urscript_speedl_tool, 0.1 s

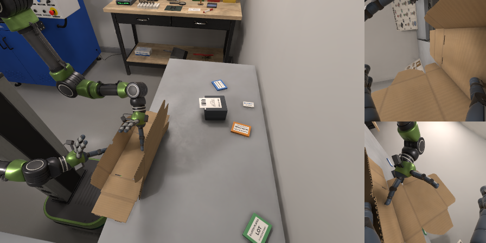R -322 614 424, 85 -31 42, -12 -90 -42, 126, tips 0 -105 125, 12 101 129, -12 101 129. L -206 651 449, -8 24 -97, 19 96 22, 126, tips 0 94 135, 12 -101 129, -12 -101 129. Base. Camera 753, 0 75 66, 100 0 0

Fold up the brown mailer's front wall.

speedl(in_tool([-0.096, -0.004, 0.133, 0.44, 0.05, -0.06]), a=5) # right
rq_move(0) # right
set_thumb([0.000, 0.000, 0.000]) # right
set_index([0.000, 0.000, 0.000]) # right
set_middle([0.000, 0.000, 0.000]) # right
speedl(in_tool([0.003, -0.002, 0.001, 0.00, 0.00, 0.00]), a=5) # left
rq_move(0) # left
set_thumb([0.000, 0.015, -0.027]) # left
set_index([0.000, 0.000, 0.000]) # left
set_middle([0.000, 0.000, 0.000]) # left
set_base([0.000, 0.000, 0.00])
